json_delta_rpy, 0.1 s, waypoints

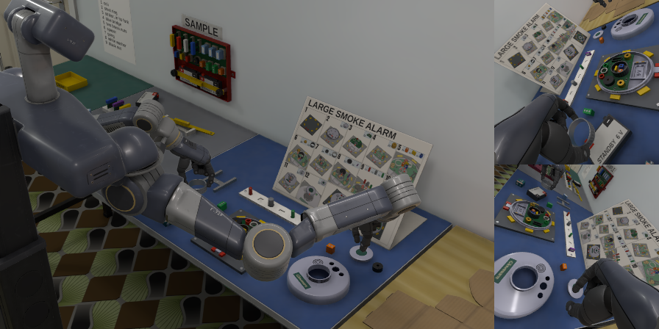R 497 -493 112, 0 0 -100, 50 86 0, 7, tips 15 31 125, 16 62 125, 6 44 74, -10 40 66, -21 39 60. L 434 -1 84, 1 0 -100, -74 67 -1, 29, tips 14 -17 125, 15 -78 125, 6 -44 66, -10 -41 59, -22 -41 54. Base. Camera -545 -1124 1070, 61 59 -53, 69 -73 -1

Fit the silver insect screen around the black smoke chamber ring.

{"right": {"position": {"x": -0.1, "y": -0.1, "z": -0.4}, "thumb": {"thumb_x": -0.2, "thumb_y": 0.6, "thumb_z": 0.3}, "index": {"index_x": -0.1, "index_y": 0.4, "index_z": 0.1}, "middle": {"middle_x": 0.0, "middle_y": -0.1, "middle_z": 0.7}, "ring": {"ring_x": -0.1, "ring_y": 0.0, "ring_z": 0.1}, "little": {"little_x": 0.4, "little_y": -0.2, "little_z": 0.3}}, "left": {"position": {"x": -16.9, "y": -98.6, "z": 0.0}, "rotation": {"roll": -0.2, "pitch": -0.1, "yaw": -0.3}, "grip": 0.15, "thumb": {"thumb_x": 0.1, "thumb_y": -5.9, "thumb_z": -0.8}, "index": {"index_x": 1.0, "index_y": 5.0, "index_z": -0.2}, "middle": {"middle_x": 0.0, "middle_y": -0.1, "middle_z": 0.0}, "ring": {"ring_x": 0.8, "ring_y": 0.5, "ring_z": 0.6}, "little": {"little_x": 0.4, "little_y": 0.1, "little_z": -0.2}}, "base": {"forward": 0.0, "left": 0.3, "turn_left": 0.0}}
